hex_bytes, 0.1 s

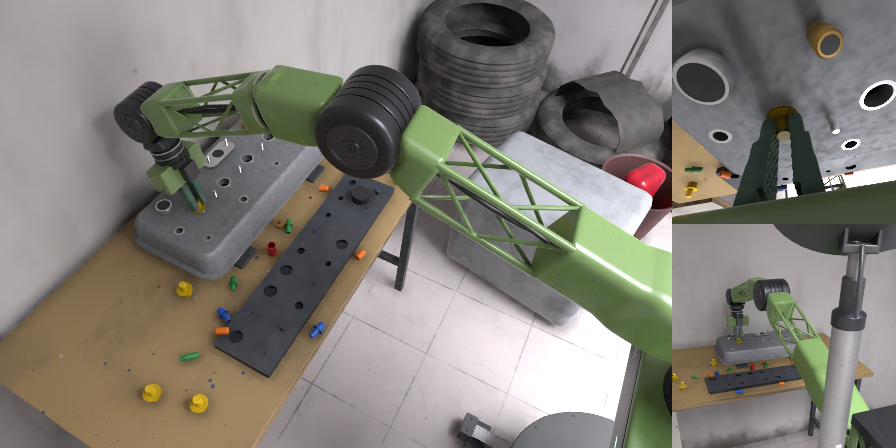R -295 844 736, 23 96 -13, 50 0 87, 13. Camera 933, 0 77 63, 100 0 0

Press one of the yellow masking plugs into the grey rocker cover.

800800800800800800FF1
